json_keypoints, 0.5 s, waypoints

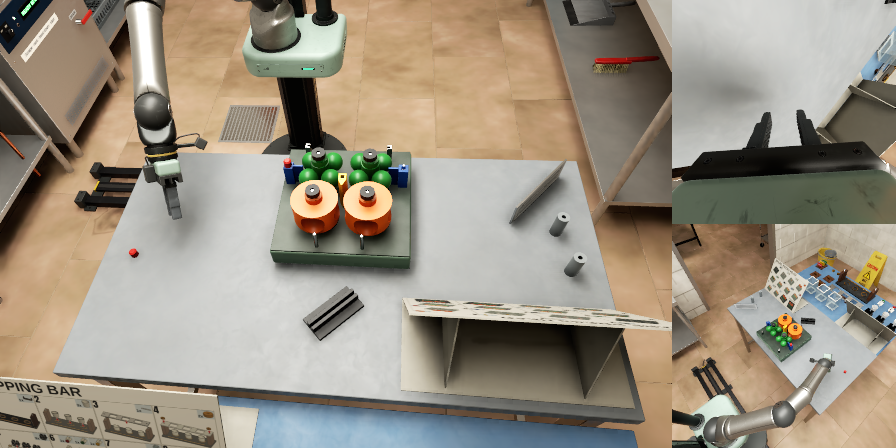R 791 -93 92, 60 10 -79, 60 59 54, 36. Base. Camera 1367 397 912, -56 -12 -82, -10 99 -7
{"arm": {"points": [719.3, -105.6, 187.1, 774.7, -109.7, 77.2, 808.3, -76.9, 106.9]}, "base": [0.0, 0.0, 0.000]}

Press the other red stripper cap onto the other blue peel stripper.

{"arm": {"points": [772.4, -176.1, 148.9, 836.0, -218.3, 52.2, 852.6, -165.5, 56.1]}, "base": [0.0, 0.2, 0.000]}
